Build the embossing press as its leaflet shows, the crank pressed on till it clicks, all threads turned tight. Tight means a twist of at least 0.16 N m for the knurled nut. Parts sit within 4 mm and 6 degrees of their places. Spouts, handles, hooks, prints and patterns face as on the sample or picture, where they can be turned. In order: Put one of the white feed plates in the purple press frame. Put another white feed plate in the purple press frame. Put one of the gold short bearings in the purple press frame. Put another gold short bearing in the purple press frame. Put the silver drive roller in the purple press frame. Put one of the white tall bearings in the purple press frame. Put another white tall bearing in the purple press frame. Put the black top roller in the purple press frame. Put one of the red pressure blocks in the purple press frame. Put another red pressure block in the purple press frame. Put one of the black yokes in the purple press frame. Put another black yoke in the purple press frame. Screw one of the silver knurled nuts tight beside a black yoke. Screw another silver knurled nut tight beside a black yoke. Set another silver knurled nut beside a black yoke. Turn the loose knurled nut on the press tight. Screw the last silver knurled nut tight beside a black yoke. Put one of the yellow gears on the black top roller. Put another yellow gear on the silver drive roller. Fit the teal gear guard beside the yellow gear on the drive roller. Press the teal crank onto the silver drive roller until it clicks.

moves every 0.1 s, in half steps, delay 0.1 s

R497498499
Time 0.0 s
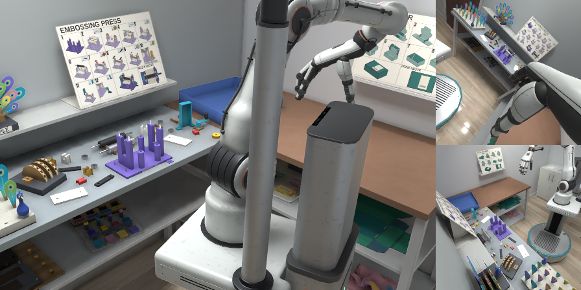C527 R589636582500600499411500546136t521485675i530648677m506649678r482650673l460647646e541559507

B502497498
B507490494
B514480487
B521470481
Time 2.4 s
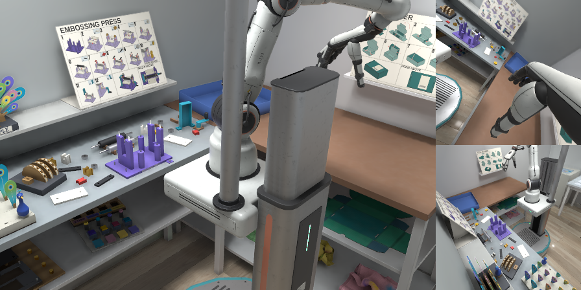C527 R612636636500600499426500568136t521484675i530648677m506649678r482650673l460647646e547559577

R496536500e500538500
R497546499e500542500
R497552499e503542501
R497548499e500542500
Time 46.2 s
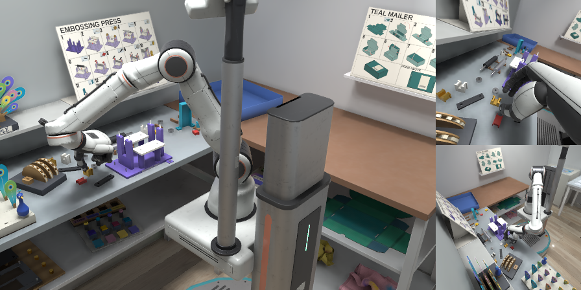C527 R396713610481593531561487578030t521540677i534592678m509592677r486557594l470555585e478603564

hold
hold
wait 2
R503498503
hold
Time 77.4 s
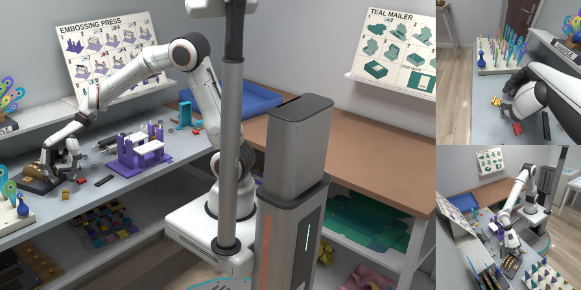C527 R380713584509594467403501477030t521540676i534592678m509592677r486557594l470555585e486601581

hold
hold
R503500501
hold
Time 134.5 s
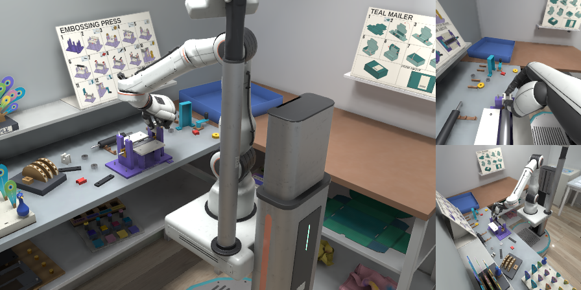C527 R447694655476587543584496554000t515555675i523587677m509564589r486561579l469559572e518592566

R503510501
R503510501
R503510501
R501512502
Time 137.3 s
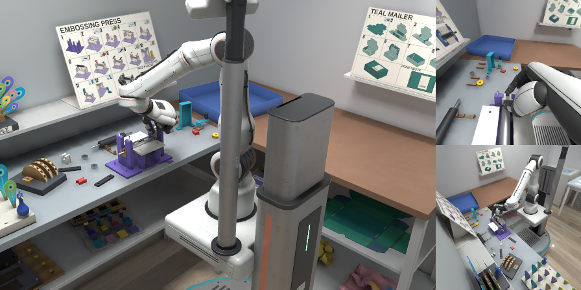C527 R447699655476587543584497554000t515554675i523587677m509564588r486561579l469559572e516592567

hold
R501498502502498499500
R499498503
hold
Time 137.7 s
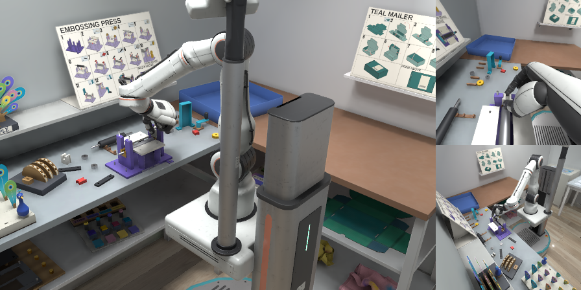C527 R447699655475587543584497554000t515554675i523587677m509564589r486561579l469559572e516592567

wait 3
R499502503500502500500
R499506503
R500512500498502501500
R500514500
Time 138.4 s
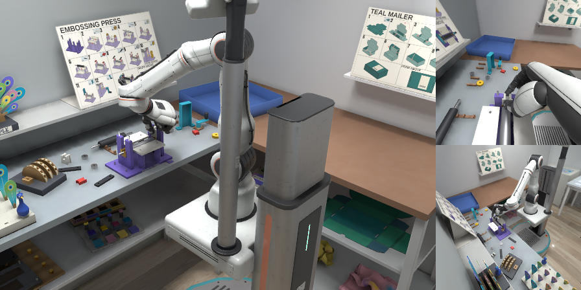C527 R447699655476587543584497554000t515554675i523587677m509564588r486561579l469559572e516592567

R501500502500500500500
R499498503
R499500503502500499500
hold
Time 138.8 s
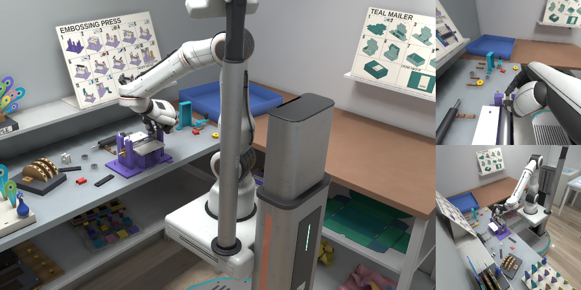C527 R447699655476587543584497554000t515554675i523587677m509564588r486561579l469559572e516592567

hold
hold
R500496500
R500492500
R500486500
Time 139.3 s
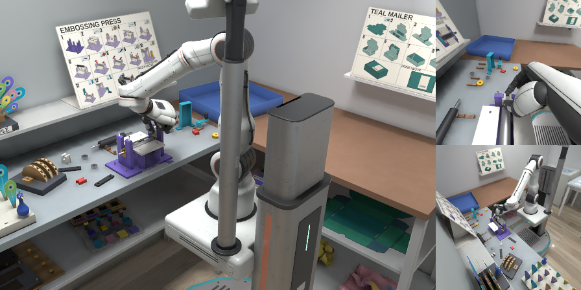C527 R447698655476587543584497554000t514555675i523587677m509564589r486561579l469559572e516592567

R502480499
R502476499
R503476501
R501476502t503510497i501491497
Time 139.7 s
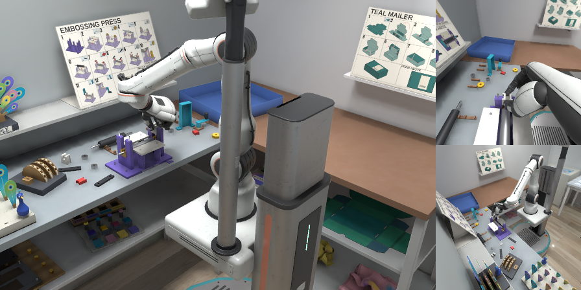C527 R447694655476587543584497554000t514555675i523587677m509564589r486561579l469559572e518592566

R500476500t504505499i500497499
R502478499t505504500i500499500
R502480499
R501484502
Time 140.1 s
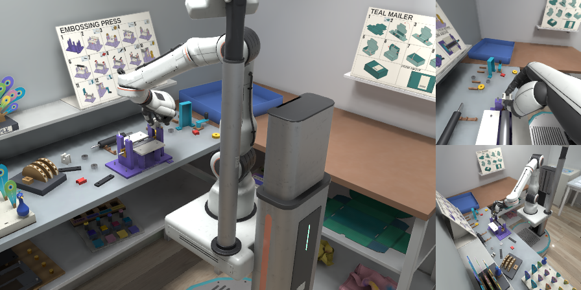C527 R447689655476587543584497554001t516554675i523589677m509564589r486561579l469559572e520592565

R501490502t503506498i500495498
Rt502504499i500496499
R502498499
hold
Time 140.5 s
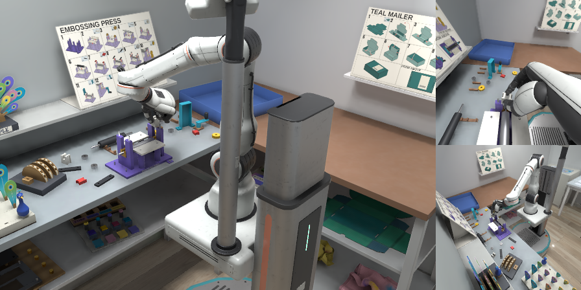C527 R447688655476587543584497554001t517554675i523589677m509564589r486561579l469559572e521592565

hold
R500498500499498498500
R501498497502488495500
R501500497504480494500
R501500497502484495500
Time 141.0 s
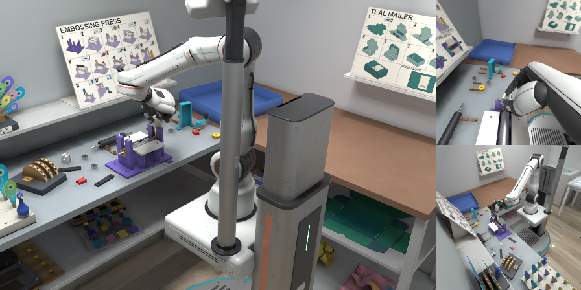C527 R447688655476587543582495556001t517554676i523589677m509564589r486561579l469559572e522592564

R502500499t502507498i501493498
R502504499t501505499i500495499
R502510499t501504499i500496499
R500512500
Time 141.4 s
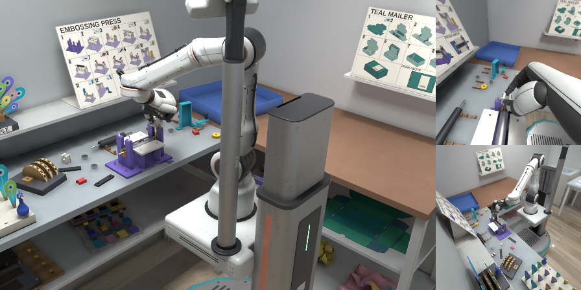C527 R447688654475587542578493562001t517554676i523589677m509564589r486561579l469559572e524592563

R500512500
R502510499
R502510499
R501510502
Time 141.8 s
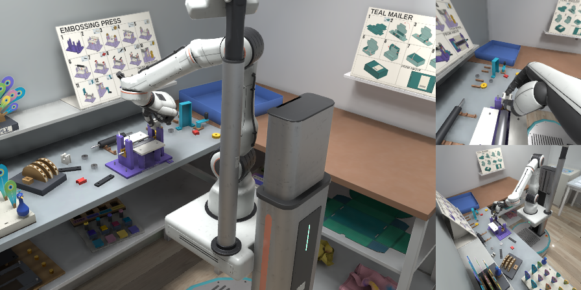C527 R447691654475587542578493562001t517554676i522589677m509564589r486561579l469559572e523592564

R501512502
R502510499
R502510499
R502510499
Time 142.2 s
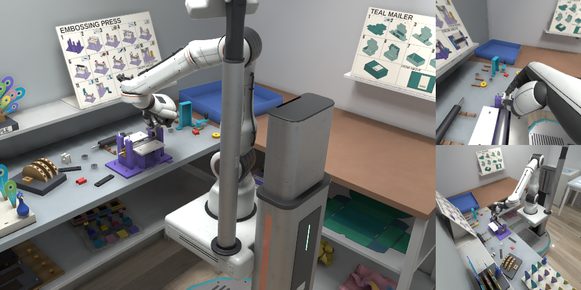C527 R447693655475587542578493562001t517554676i522589677m509564589r486561579l469559572e522592565

R502512499
R500510500
R500510500
R500510500
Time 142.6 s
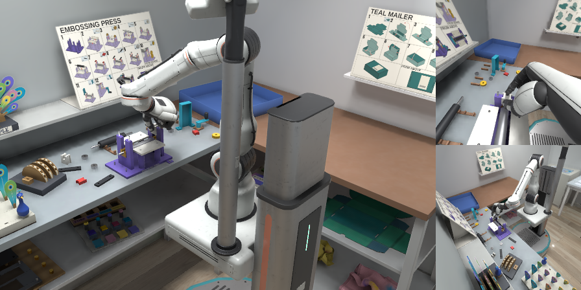C527 R447696654475587542578493562001t517554676i522589677m509564589r486561579l469559572e520592565

R502510499
R503510501
R503510501
R500510500
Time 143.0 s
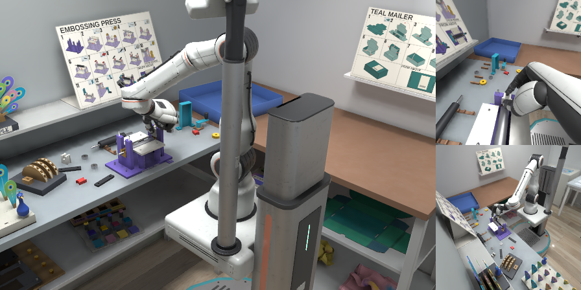C527 R447698654475587542578493562001t517554676i522589677m509564589r486561579l469559572e519592566

R500510500
R500500500t502506498i501494498
Rt502507498i501492498
hold
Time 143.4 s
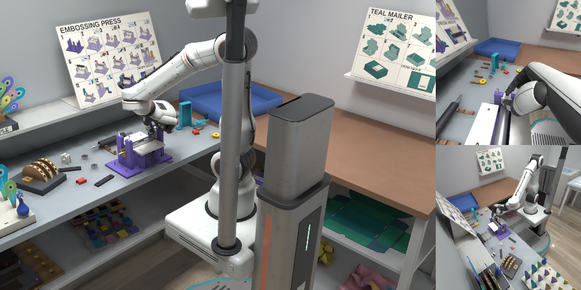C527 R447699654475587542578493562001t517554676i523589677m509564589r486561579l469559572e519592566

Rt501508498i501492498
hold
hold
Rt501509497
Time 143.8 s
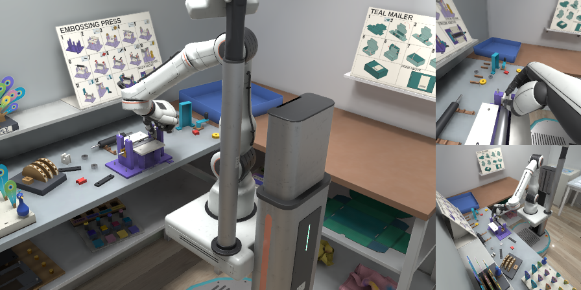C527 R447699654475587542578493562000t517555676i523589677m509564589r486561579l469559572e519592566

R501502502t501511497i501489497
R501506502498500501500t502512496i502487496
R501510502496500502500t501514495i502485495
R499510503
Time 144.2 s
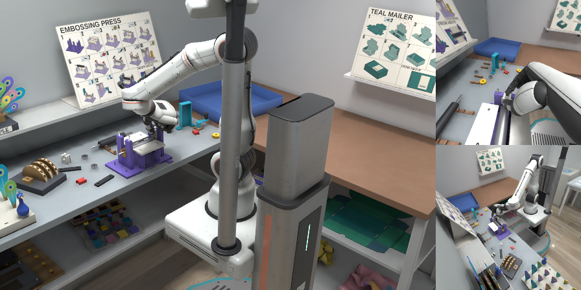C527 R447699654475587541578493562000t517555676i523588677m509564588r486561579l469559572e519592566

R500500500500500500500i502486496
hold
hold
hold
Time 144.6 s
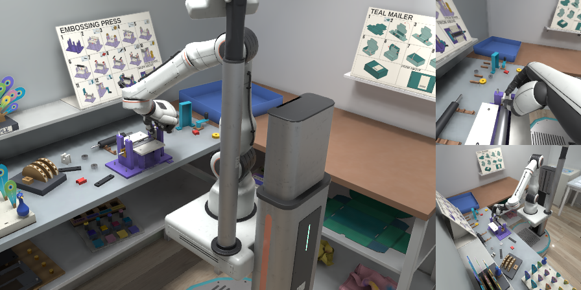C527 R447699654475588541578494562000t517555675i524588677m509564588r486561579l469559572e519592566

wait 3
R498504501502500499500t499514495
R499508503
R499510503
hold
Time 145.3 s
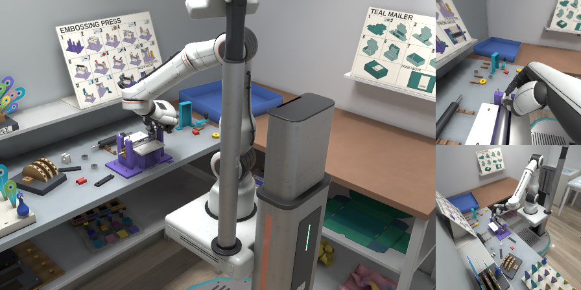C527 R447699655475587542578493562000t517555675i524588677m509564588r486561579l469559572e519592566

hold
R500500500
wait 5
R498502501
R499506503498498501500
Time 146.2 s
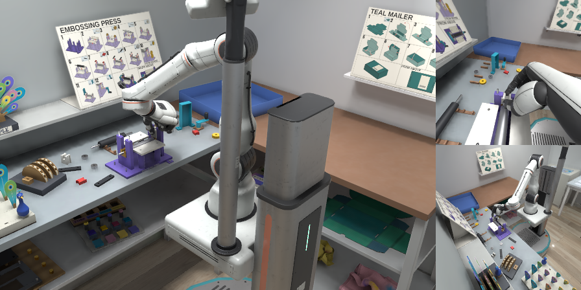C527 R447699654475587542578493562000t517555675i524588677m509564588r486561579l469559572e519592566

R499508503
R499510503497500499500
hold
R500500500500500500500
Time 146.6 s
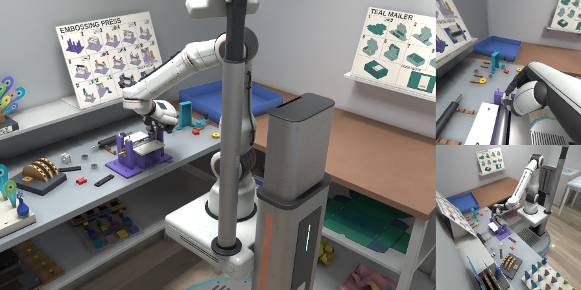C527 R447699655474588540578494562000t517555675i524588677m509564587r486561579l469559572e519592566

hold
hold
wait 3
R498498501502500499500
R500492500
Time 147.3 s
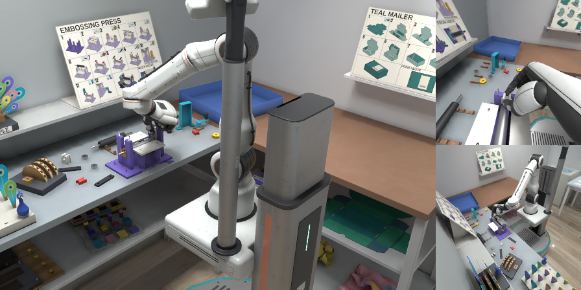C527 R447699655474588541578494562000t517555675i524588677m509564588r486561579l469559572e519592566

R500484500
R500478500
R502476499
R502474499
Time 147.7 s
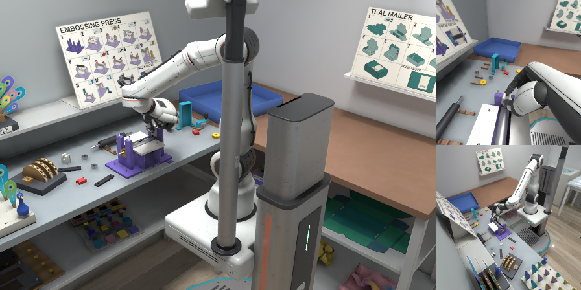C527 R447697655474587542578494562000t516555675i523588677m509564589r486561579l469559572e520592565

R501474497
R501474497
R500476500
R500478500
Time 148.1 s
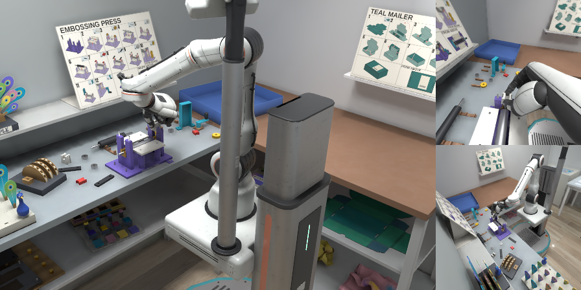C527 R447691654474587542578494562000t516555675i523588677m509564589r486561579l469559572e523592564

R502482499
R502488499
hold
Rt504508498i500492498
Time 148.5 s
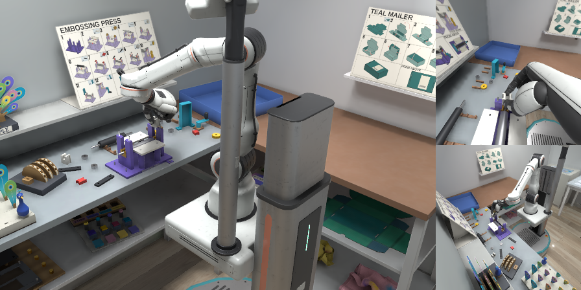C527 R447688654475587542578493562000t514556675i524588677m509564589r486561579l469559572e524592563

Rt505504500i499497499
Rt505504499
R500500500498502501500
R501498502494514507500
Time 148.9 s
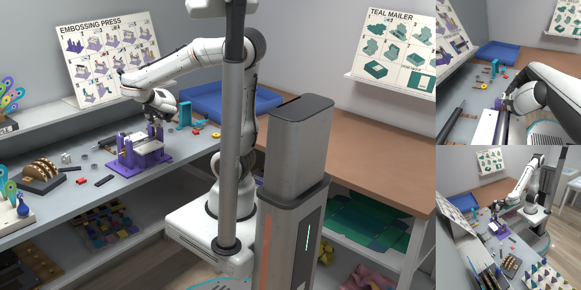C527 R447688654475587542578493562000t517554676i522589677m509564589r486561579l469559572e524592563

R501498506492528512500
R501500506493522510500t502506498i501495498
Rt501508498i501493498
R502504499t501509497i501491497
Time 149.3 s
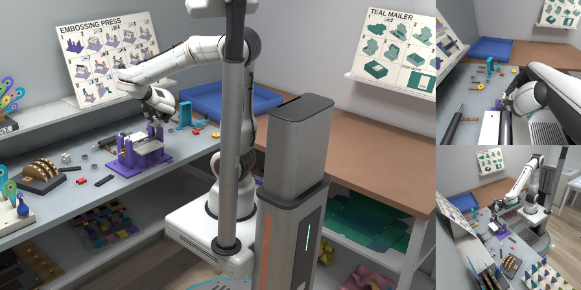C527 R447688655475588541586501551000t517555675i523589677m509564589r486561579l469559572e521592565

R502508499t501505499i500496499
R502512499
R502514499t502507498i500494499
R503496501t502510497i501491498
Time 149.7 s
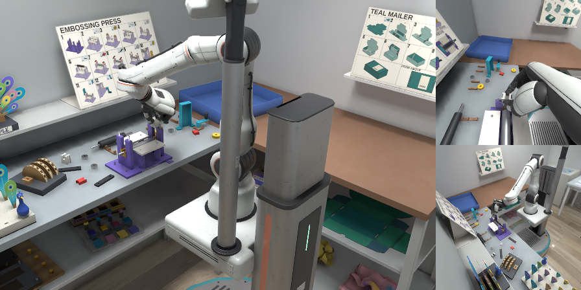C527 R447689655475588541586501551001t517554676i523588677m509564589r486561579l469559572e520592565

Ri501492498
hold
R500500500
hold
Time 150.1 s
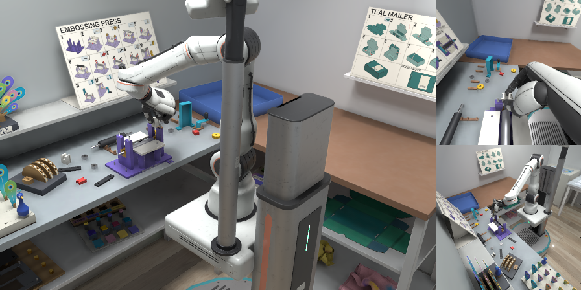C527 R447688655475588541586501550000t517555676i523588677m509564589r486561579l469559572e521592565

hold
R502498499t502505499i501496499
R502496499
Ri500496499
R501496502
R503496501
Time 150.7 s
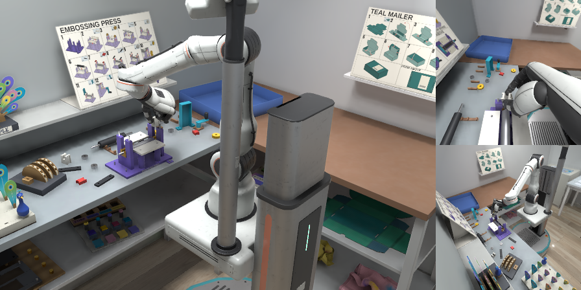C527 R447688655475588541586501550001t518554676i523589677m509564589r486561579l469559572e521592565

hold
hold
hold
R502500499504496505500
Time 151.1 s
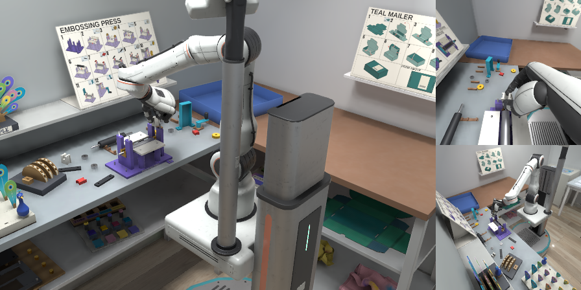C527 R447688655475588541586501550001t518554676i522589677m509564589r486561579l469559572e521592565

R504502498509492511500
R510502498516484517500t501506498i501495499
R512504497520480520500
R509504496517482519500t501508498i501493498
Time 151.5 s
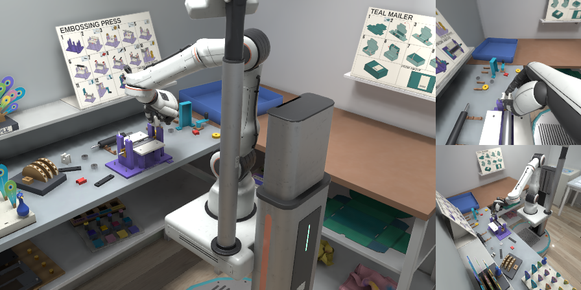C527 R447688655464581546581504558001t517555676i523589677m509564589r486561579l469559572e527593562

R505502498513488514500t501509497i501490497
R504500498t502511497i502489497
R502500499501498502500t502513496i502487496
Rt501507498i501493498
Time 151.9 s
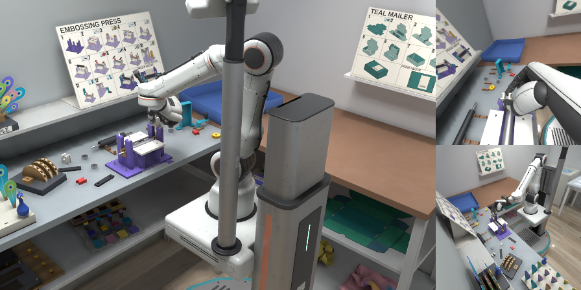C527 R448688655453574549576506564000t517555676i523588677m509564589r486561579l469559572e535594557

Rt502504499i500496499
R502500499500502500500
R501500497499504503500
R499500498498508505500t501505498
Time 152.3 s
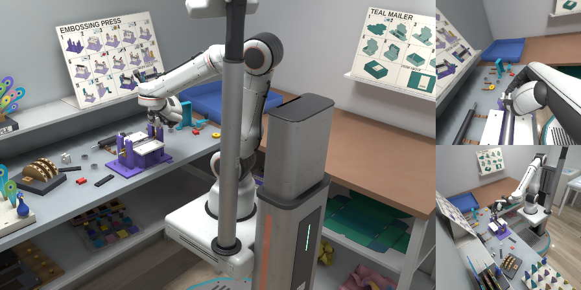C527 R448688655454574549577506564001t518554676i523589677m509564589r486561579l469559572e536594557

hold
R500502500
R500506500
R500510500
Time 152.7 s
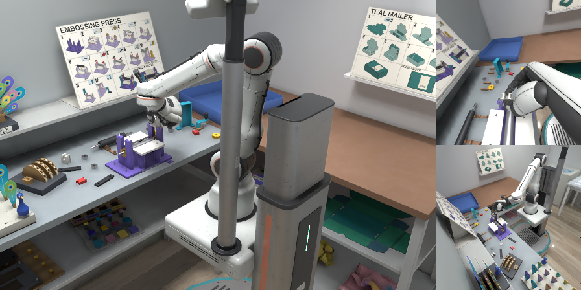C527 R448689654454574549579508561001t518554676i523589677m509564589r486561579l469559572e535594558

R500512500
R502512499
R502510499
R500510500
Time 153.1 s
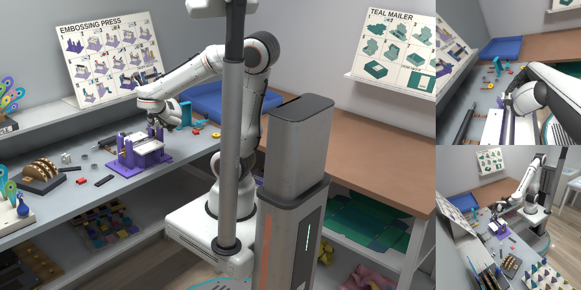C527 R448691654454574549579508561001t517554675i523589677m509564589r486561579l469559572e533594558

R500510500
R500512500
R500510500
R500512500
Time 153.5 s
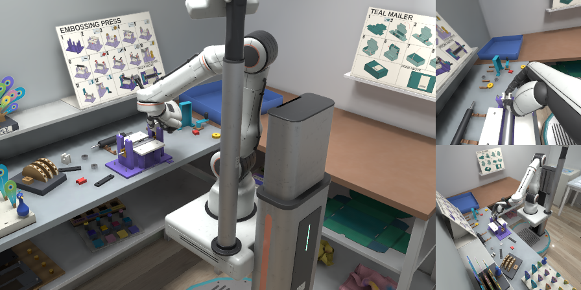C527 R448694654454574549579508561001t517554675i523589677m509564589r486561579l469559572e532593559

R500510500
R503506501
hold
R502500499
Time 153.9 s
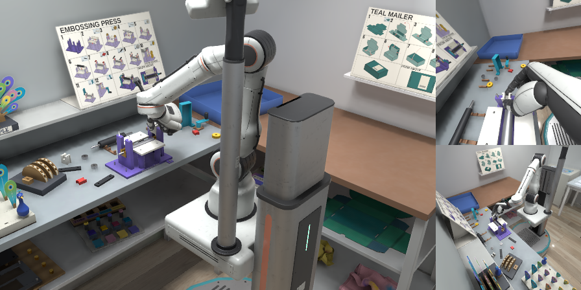C527 R448696654454574549578508561001t517554675i523589677m509564589r486561579l469559572e531593560

R500500500
hold
R498498501493500494500
R496498502487500486500
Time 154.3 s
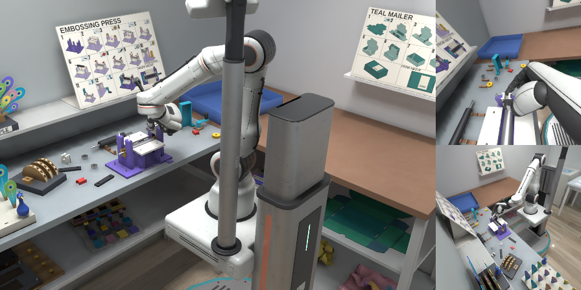C527 R448696654454574549579508561001t517554675i523589677m509564589r486561579l469559572e531593560

R494498507479500477500
R493498508471500469500
R491498509466500465500
R491502509466500463500t501507498i500494498
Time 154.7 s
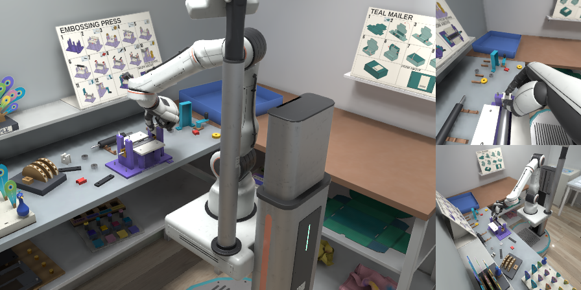C527 R447696655469589535580504560001t517555675i523589677m509564589r486561579l469559572e524592563

R491504509464500464500t502508498i501491498
R490504507464500464500t502510497i501489497
R492504506471498469500t502511497i501487496
R494506505479498479500t502512496i502485495
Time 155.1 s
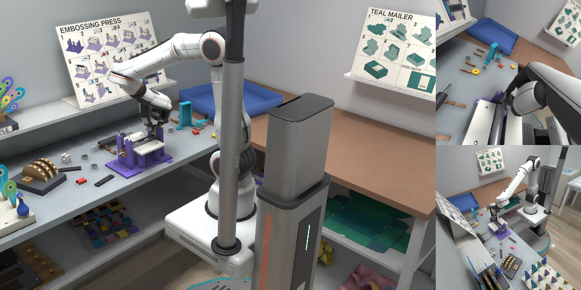C527 R446697655495599510580498560000t517556675i523589677m509564589r486561579l469559572e508593573

R498504501491500489500t502512496i502484495
Ri502485495
hold
hold
R502502499
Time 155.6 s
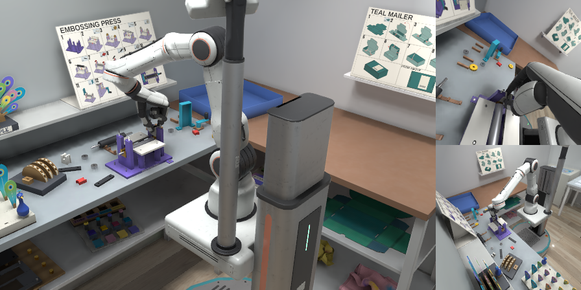C527 R446698655503600503580496560000t517556675i523589677m509564589r486561579l469559572e501595577

R502506499
R504510498501500502500
R504512500502500504500
R504510500503500503500
R504510500503498503500t501512496
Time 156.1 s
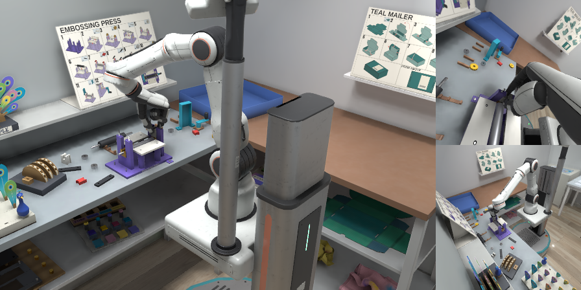C527 R446699655501600504580497560000t517556675i523589677m509564589r486561579l469559572e502595577

Rt501507498i501491498
Rt502506499i501493499
Rt502508498i501491498
Rt503510497i502489497
Rt502508497i501491497
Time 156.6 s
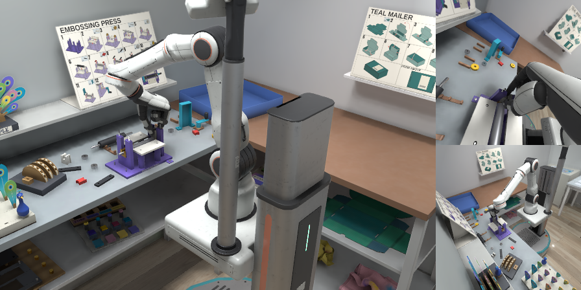C527 R447700656500600505579497561000t516555675i523589677m509564589r486561579l469559572e502595577

Rt500503499i500497499
R503500501t500499500i500501500
R504492498t500498500i500502500
R504484498t500498500i500502500
R499472498500496500500t500498500i500502500
R495464494499490498500t500497500i500504500
R489464485497476497500t501494500m500499504r500499502l500499502
